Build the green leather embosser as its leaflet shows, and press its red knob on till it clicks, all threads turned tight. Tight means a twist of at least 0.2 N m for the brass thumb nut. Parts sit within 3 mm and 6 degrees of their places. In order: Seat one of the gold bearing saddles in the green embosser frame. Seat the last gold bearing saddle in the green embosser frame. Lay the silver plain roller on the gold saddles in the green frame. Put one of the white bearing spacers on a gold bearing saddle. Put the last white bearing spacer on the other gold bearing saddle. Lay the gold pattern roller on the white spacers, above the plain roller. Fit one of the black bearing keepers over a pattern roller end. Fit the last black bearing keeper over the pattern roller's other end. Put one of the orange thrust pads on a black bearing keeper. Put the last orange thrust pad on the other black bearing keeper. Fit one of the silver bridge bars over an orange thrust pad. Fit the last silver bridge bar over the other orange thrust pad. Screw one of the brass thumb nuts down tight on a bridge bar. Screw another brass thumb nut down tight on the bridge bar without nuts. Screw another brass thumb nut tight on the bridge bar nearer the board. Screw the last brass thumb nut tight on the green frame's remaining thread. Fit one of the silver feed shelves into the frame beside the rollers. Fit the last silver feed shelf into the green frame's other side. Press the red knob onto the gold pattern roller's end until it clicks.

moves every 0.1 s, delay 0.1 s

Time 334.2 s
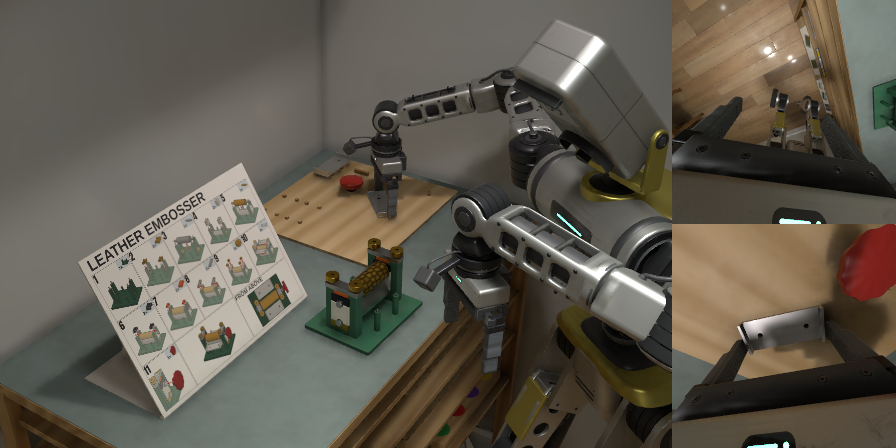C532 R529762702500600500479500598110e596686687 L548703496500600500468500595110e599660446

R500500500500500500460
R500500500500500500490
R500498500500500500490
R500491500500500500490e503502500
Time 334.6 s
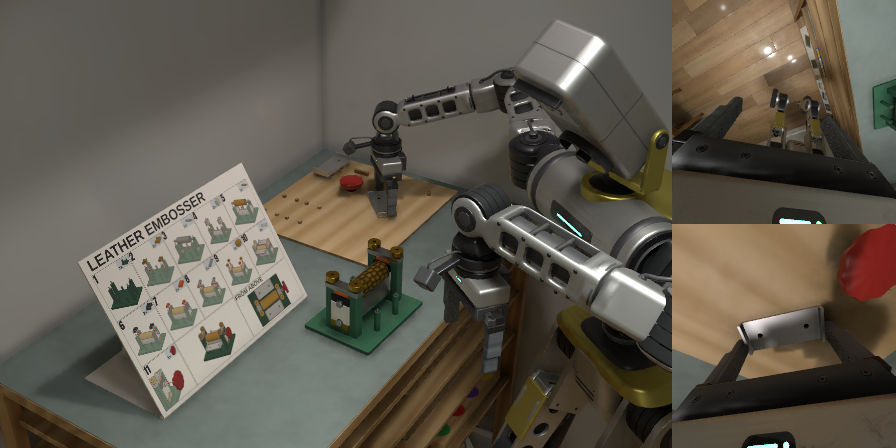C532 R529762702500600500479500598105e596685687 L548703496500600500468500595110e599660446

R500481499e505502500
R500466492500502500500
R500457483500504500500
R500460468500507499500
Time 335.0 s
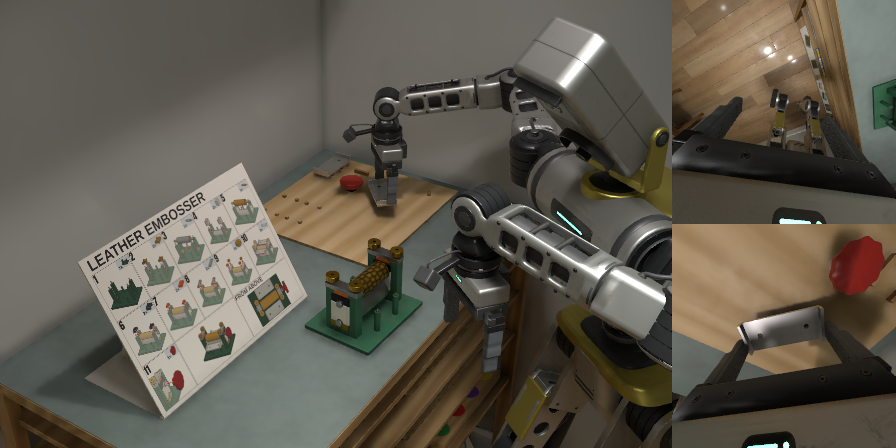C532 R529748698500600500482500598105e600685687 L548703496500600500468500595110e599659446

R500468453500508499500
R500477444500509500500
R501484440499511500500e495501500
R500487438499512500500e488503501
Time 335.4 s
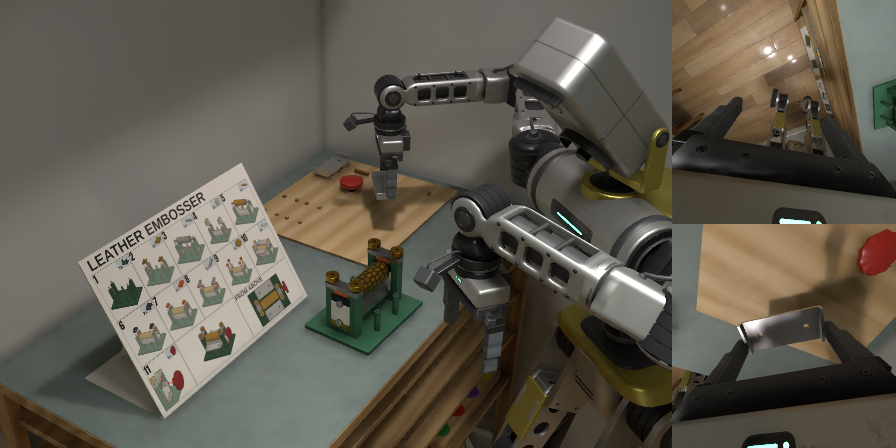C532 R529737675500600501497499600105e601683687 L548703496500600500468500595110e599660446

R499488438499512500500e482504502
R500488438499512500500e473504501
R500488438499513500500
R500488438499513500500
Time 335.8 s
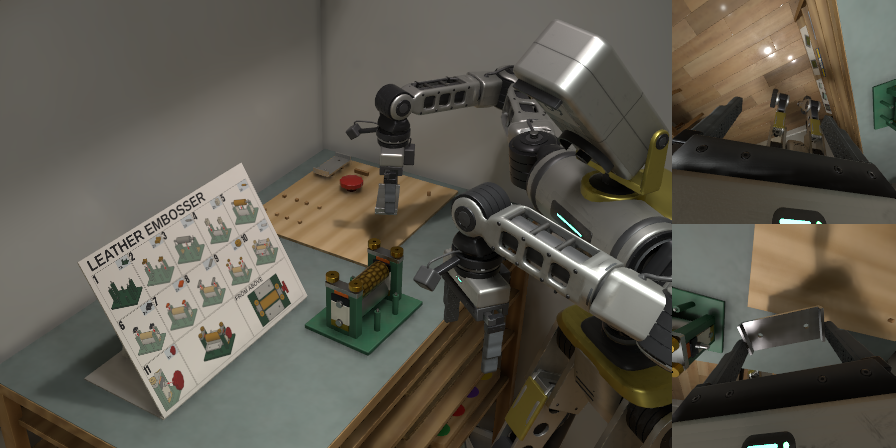C532 R530732649500600501516499599105e590685687 L548703496500600500468500595110e599660446

R500489438499513499500
R500489438499513499500
R499488438499513500500
R500488438499513500500
